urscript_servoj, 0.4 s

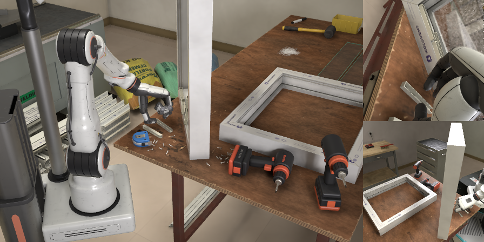R joints -71 1 130 -74 56 64, 343 363 25, 19 -30 -94, 89 45 4, 17, tips 24 40 155, 24 94 156, 9 62 106, -14 57 94, -30 56 84. Torso joints 467. Camera 153 -1142 975, 15 83 -53, 98 -19 -1
servoj([-1.2402, 0.0158, 2.2667, -1.2982, 0.9852, 1.1172])
rq_move(224)
set_thumb([0.024, 0.040, 0.155])
set_index([0.024, 0.094, 0.156])
set_middle([0.009, 0.062, 0.106])
set_ring([-0.014, 0.057, 0.094])
set_little([-0.030, 0.056, 0.084])
set_torso([0.467])

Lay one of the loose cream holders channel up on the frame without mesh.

servoj([-1.2355, 0.0143, 2.2646, -1.2902, 0.9823, 1.1073])
rq_move(228)
set_thumb([0.024, 0.043, 0.155])
